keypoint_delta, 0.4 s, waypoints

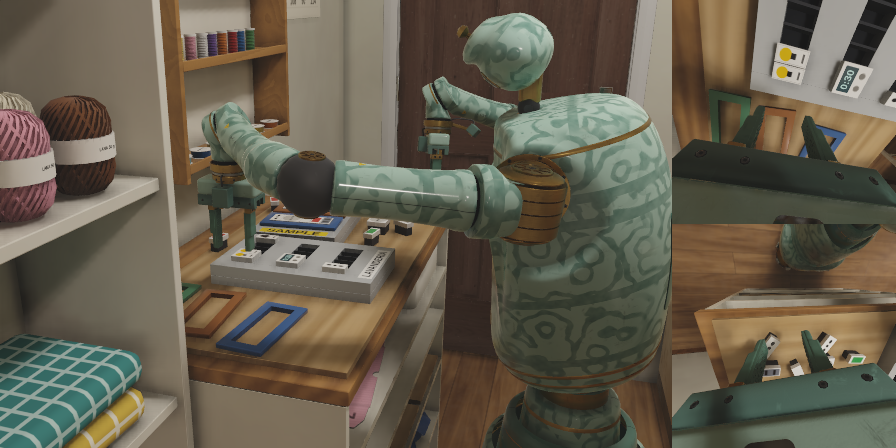R 233 427 1613, -5 98 -19, -7 -20 -98, 48. L -188 425 1202, 0 100 -1, 95 0 -30, 53. Base. Camera 532, 0 31 95, 100 0 0

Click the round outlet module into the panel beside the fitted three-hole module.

R379519404520500483502493487 L500500500 B500500500
